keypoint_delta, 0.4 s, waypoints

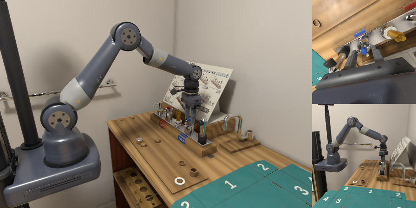R 163 384 867, 1 100 0, -34 1 94, 46. Base. Camera 510, 0 34 94, 100 1 0

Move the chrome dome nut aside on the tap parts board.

R489485499496501499498500500 B500500500
